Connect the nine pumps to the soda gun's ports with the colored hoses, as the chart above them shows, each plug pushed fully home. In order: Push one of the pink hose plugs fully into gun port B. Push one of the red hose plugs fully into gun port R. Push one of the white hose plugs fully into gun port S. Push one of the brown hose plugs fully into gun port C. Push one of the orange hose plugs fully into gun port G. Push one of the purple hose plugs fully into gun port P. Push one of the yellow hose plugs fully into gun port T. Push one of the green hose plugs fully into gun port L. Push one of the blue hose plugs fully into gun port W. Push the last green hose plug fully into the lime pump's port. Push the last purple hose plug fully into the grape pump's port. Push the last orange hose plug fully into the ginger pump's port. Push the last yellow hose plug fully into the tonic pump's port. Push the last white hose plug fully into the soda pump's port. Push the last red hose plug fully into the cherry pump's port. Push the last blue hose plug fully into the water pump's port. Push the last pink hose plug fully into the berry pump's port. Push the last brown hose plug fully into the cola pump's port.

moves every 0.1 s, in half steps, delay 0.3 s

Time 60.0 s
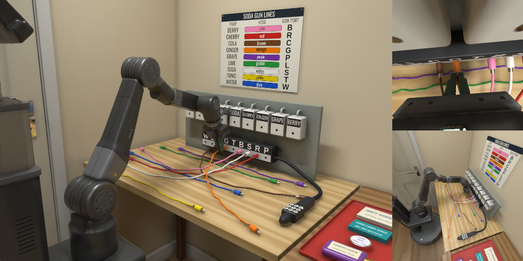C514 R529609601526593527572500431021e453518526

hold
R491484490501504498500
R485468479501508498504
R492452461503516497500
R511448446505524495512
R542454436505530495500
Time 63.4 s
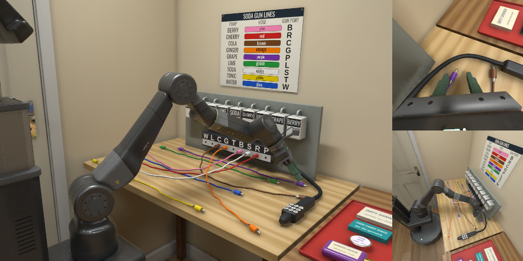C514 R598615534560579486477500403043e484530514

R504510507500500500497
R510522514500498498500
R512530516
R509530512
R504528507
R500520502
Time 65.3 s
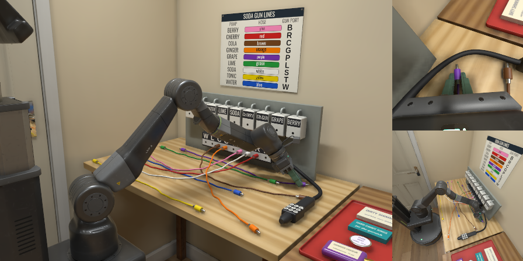C514 R600623537560579486478500403015e489535517

R490484492500494500500
R480468486500486500500
R467454490502476500500
R454452499500470500500
R447460509500466500500
R442472522500464500500
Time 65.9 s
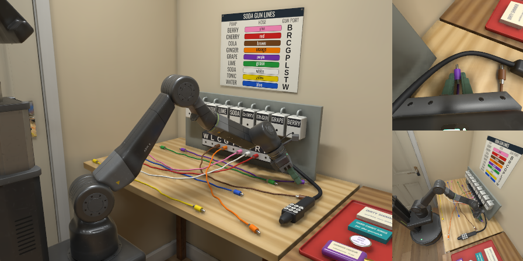C514 R597618535561579492488500401015e484529513

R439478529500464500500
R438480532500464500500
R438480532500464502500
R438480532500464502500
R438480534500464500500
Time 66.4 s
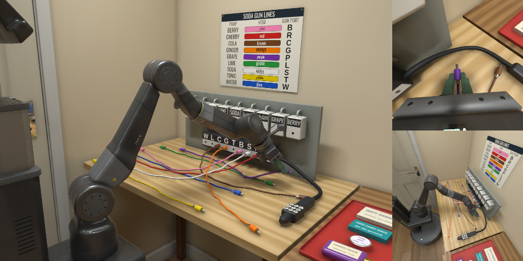C514 R581610541561578513520500402015e471518508

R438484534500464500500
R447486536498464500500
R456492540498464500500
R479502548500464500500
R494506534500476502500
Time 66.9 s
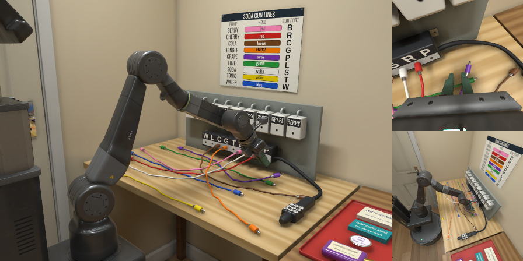C514 R566606550553579532551500414000e460512504

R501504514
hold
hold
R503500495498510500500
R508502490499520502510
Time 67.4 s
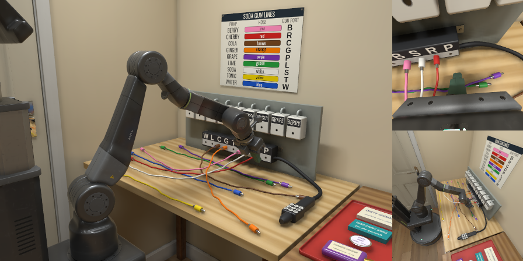C514 R563607558546579540565500424000e462513505

R511504485497528505507
R514504480497534505509
R516504482497536505500
R514506482497536505500
R514506480497538505506
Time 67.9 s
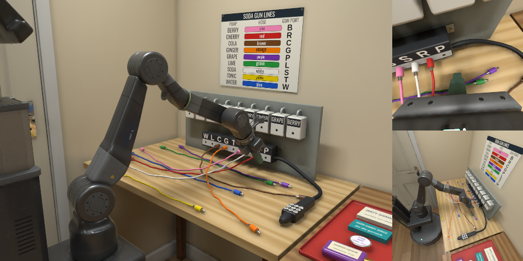C514 R566608555551581529549500413008e462514507

R514504480497538505505
R514504480499538506500
R512506481499538506503
R512506481499536506500
R512506483499536506503
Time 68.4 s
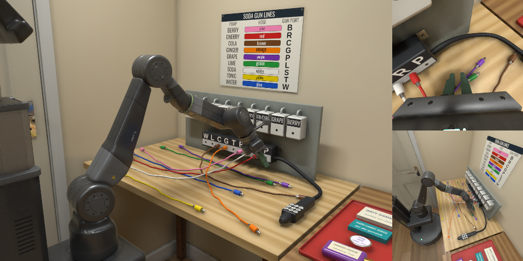C514 R570610550552585509517500401013e466517511

R512506483499538506500
R512504481499538506503
R510504481501536506500
R510504483501536506503
R510506483501536506500
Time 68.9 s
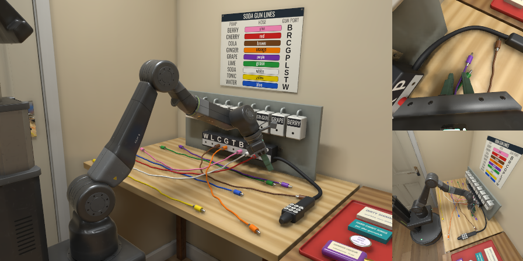C514 R574612545547588491482500402022e471521515

R510506483503536505503
R510506483503538505500
R511504485503536505500
R509504486503534505500
R507504486503532505504
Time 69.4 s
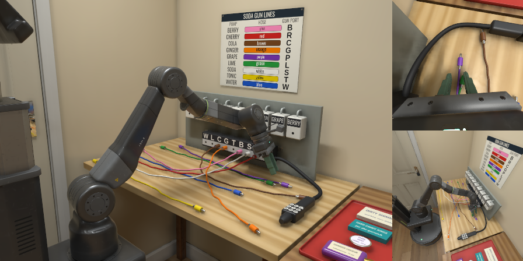C514 R577614540537591479449500414028e478526518

R507504488503526503500
R504502491502520501500
R501498496
R500498498500504500500
hold
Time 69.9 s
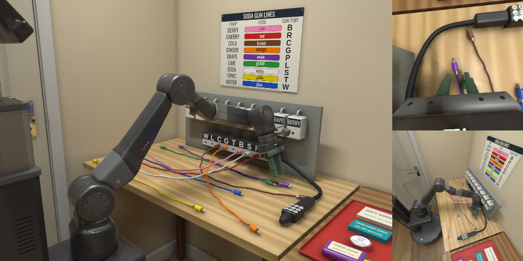C514 R579615537526593473428500430032e483531519

R498498500
R498500500500498500491
R501512504503498503500
R503524505505498505486
R503530505
